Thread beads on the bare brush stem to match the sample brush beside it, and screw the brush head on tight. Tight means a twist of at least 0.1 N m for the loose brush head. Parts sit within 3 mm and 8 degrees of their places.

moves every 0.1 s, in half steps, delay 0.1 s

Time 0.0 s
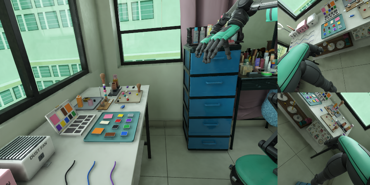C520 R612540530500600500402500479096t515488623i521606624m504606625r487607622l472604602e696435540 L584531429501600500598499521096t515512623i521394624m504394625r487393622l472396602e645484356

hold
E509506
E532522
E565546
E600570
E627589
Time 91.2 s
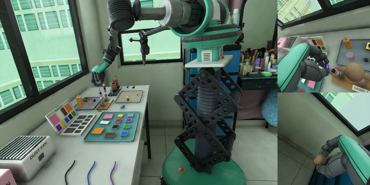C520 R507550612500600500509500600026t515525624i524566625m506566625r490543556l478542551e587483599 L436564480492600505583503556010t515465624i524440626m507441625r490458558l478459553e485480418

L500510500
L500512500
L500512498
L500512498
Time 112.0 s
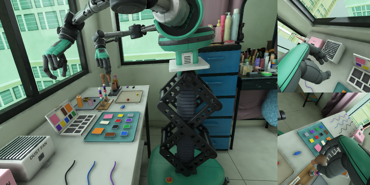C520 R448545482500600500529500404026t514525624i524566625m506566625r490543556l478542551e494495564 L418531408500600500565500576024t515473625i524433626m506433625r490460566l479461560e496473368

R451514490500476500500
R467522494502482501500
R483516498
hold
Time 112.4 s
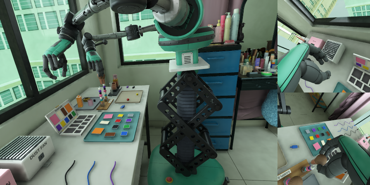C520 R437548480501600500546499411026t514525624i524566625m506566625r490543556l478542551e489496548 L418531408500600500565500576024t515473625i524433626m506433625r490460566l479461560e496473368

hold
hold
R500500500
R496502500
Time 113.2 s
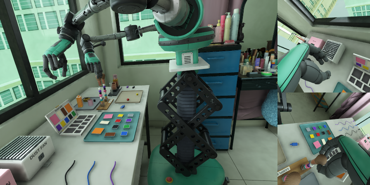C520 R435550480500600500547500411026t514525624i524566625m506566625r490543556l478542551e489497545 L418531408500600500565500576024t515473625i524433626m506433625r490460566l479461560e496473368

R494508499
R496510500
R497508501
R500506500
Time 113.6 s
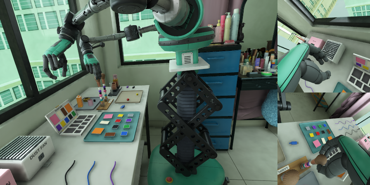C520 R434551480500600500547500411026t514525624i524566625m506566625r490543556l478542551e488497543 L418531408500600500565500576024t515473625i524433626m506433625r490460566l479461560e496473368

R500506500
hold
R502504501
R500500500
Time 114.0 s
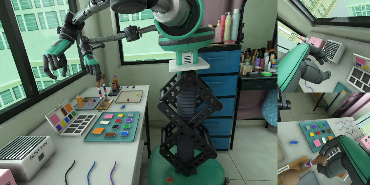C520 R434553480500600500546500411026t514525624i524566625m506566625r490543556l478542551e488498542 L418531408500600500565500576024t515473625i524433626m506433625r490460566l479461560e496473368

hold
hold
hold
Rt502511498
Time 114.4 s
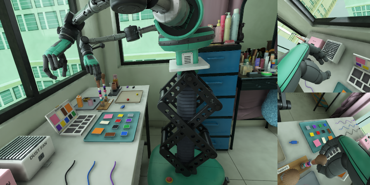C520 R433553480500600500546500411026t514525624i524566625m506566625r490543556l478542551e488498542 L418531408500600500565500576024t515473625i524433626m506433625r490460566l479461560e496473368

R502500501
R502496501
R502490501
R500484500
R500480500
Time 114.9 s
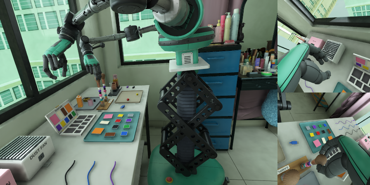C520 R434551480500600500546500411026t515525624i524566625m506566625r490543556l478542551e488498543 L418531408500600500565500576024t515473625i524433626m506433625r490460566l479461560e496473368

R502484501
R502490501
hold
hold
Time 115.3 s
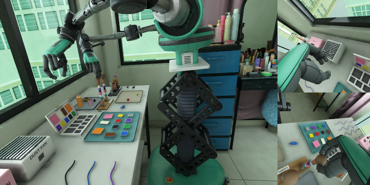C520 R434549480500600500547500411026t515525624i524566625m506566625r490543556l478542551e488497543 L418531408500600500565500576024t515473625i524433626m506433625r490460566l479461560e496473368

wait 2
R500502500
R502506501
R502510501
R502510501
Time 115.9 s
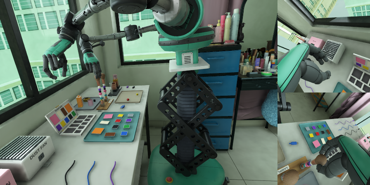C520 R434550480500600500547500411026t515525624i524566625m506566625r490543556l478542551e488497543 L418531408500600500565500576024t515473625i524433626m506433625r490460566l479461560e496473368

R501508498
R501506498
R500504500t500511497i498495499m501496498
R500504500
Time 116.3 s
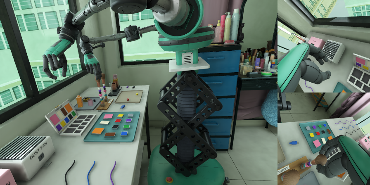C520 R434552480500600500547500411026t515525624i524566625m506566625r490543556l478542551e488498543 L418531408500600500565500576024t515473625i524433626m506433625r490460566l479461560e496473368

R500504500
hold
R502502501
R502502501
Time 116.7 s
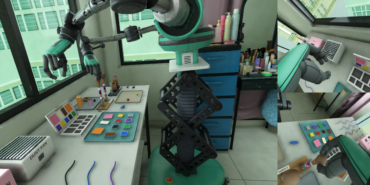C520 R434553480500600500547500411026t514525624i523566625m507567625r490543556l478542551e489498543 L418531408500600500565500576024t515473625i524433626m506433625r490460566l479461560e496473368

R500498500
R500498500
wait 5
R500500500498502499500t501514497i500493498m499494498
R501500503498514499500t501515496m499493498
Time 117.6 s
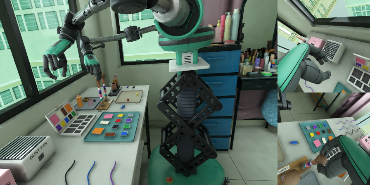C520 R434553480500600500546500411026t514525624i523566625m507566625r490543556l478542551e489498543 L418531408500600500565500576024t515473625i524433626m506433625r490460566l479461560e496473368

R501500503499552502500
R499500502501590503500i499493498m500493498
R501500503499604502500e531490604
R502500501499600502500
